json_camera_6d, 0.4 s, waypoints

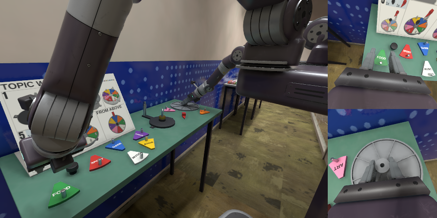R 156 -50 1173, -62 45 65, 62 -23 75, 38. L -264 121 371, -55 50 67, 66 -23 71, 40. Base. Camera 361, 3 -95 -32
{"right": {"position": [0.156, -0.050, 1.173], "rotation": [-0.491, -0.861, 0.134, 0.616, -0.235, 0.752], "gripper": 0.038}, "left": {"position": [-0.264, 0.121, 0.371], "rotation": [-0.510, -0.834, 0.210, 0.662, -0.225, 0.715], "gripper": 0.040}, "base": [0.000, 0.000, 0.000]}

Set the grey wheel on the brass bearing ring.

{"right": {"position": [0.153, -0.057, 1.165], "rotation": [-0.495, -0.859, 0.130, 0.610, -0.237, 0.756], "gripper": 0.000}, "left": {"position": [-0.264, 0.121, 0.371], "rotation": [-0.510, -0.834, 0.210, 0.662, -0.225, 0.715], "gripper": 0.040}, "base": [0.000, 0.000, 0.000]}
